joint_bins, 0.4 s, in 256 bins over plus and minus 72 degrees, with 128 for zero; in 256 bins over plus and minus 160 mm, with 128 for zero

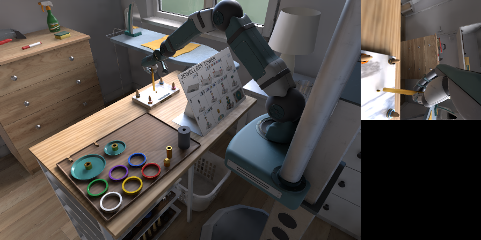R joints 2 43 85 0 -50, 785 -41 979, 37 -47 -80, 81 58 3, 6, tips 16 35 125, 24 54 126, 7 57 126. Torso joints 636. Base. Camera -139 668 1534, 56 -56 -61, -71 -71 0

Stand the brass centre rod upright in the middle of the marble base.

128 130 128 127 128 0 128 126 128 128 128 128 128 129 128 128 128 128 128
